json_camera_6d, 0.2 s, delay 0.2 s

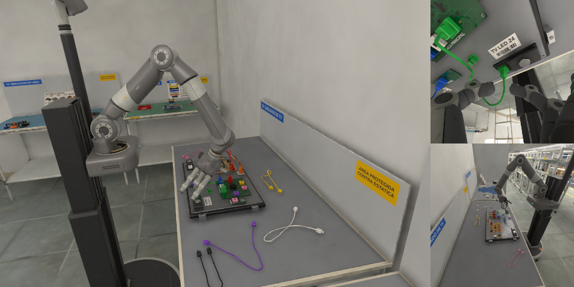R -68 191 1241, -37 79 49, -46 30 -84, 25, tips 0 -25 158, 30 125 157, 0 23 160, -30 125 157. Base. Camera 739, -6 -93 -36
{"arm": {"position": [-0.068, 0.191, 1.241], "rotation": [0.811, 0.529, -0.250, -0.456, 0.305, -0.836], "gripper": 0.025, "thumb": [0.000, -0.025, 0.158], "index": [0.030, 0.125, 0.157], "middle": [0.000, 0.023, 0.160], "ring": [-0.030, 0.125, 0.157]}, "base": [0.000, 0.000, 0.000]}

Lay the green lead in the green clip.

{"arm": {"position": [-0.069, 0.192, 1.232], "rotation": [0.511, 0.562, -0.650, -0.846, 0.197, -0.495], "gripper": 0.025, "thumb": [0.000, -0.025, 0.158], "index": [0.030, 0.125, 0.156], "middle": [0.000, 0.023, 0.160], "ring": [-0.030, 0.125, 0.157]}, "base": [0.000, 0.000, 0.000]}
